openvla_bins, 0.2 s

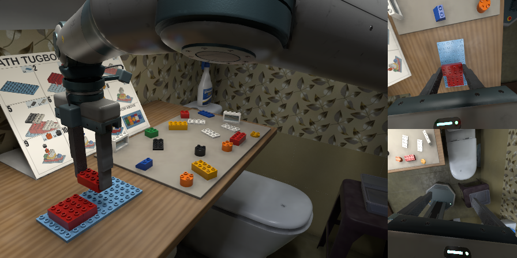R 467 -280 916, -5 93 38, 73 -22 65, 128. L -204 96 582, -5 92 38, 84 25 -48, 62. Camera 385, 5 -93 -38

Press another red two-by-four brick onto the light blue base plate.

128 128 128 128 128 128 255 127 134 129 128 129 128 105
